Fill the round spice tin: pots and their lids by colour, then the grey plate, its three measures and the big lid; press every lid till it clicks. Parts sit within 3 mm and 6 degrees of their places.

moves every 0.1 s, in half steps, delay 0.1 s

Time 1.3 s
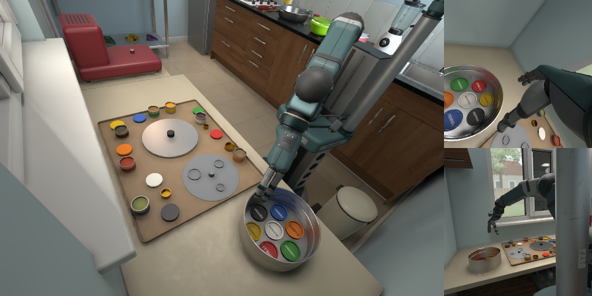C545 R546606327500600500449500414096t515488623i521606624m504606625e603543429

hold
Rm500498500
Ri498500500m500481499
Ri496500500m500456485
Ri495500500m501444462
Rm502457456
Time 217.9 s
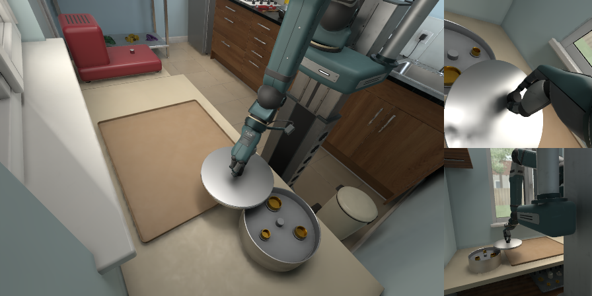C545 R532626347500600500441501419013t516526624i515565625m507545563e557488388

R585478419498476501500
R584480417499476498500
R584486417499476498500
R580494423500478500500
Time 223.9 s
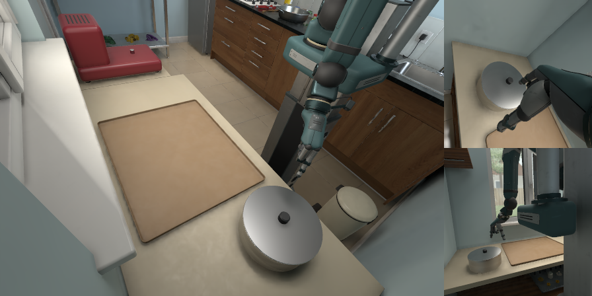C545 R572607348500600499468499405069t515488623i515601625m506544574e582469394

hold
hold
hold
hold
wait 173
done
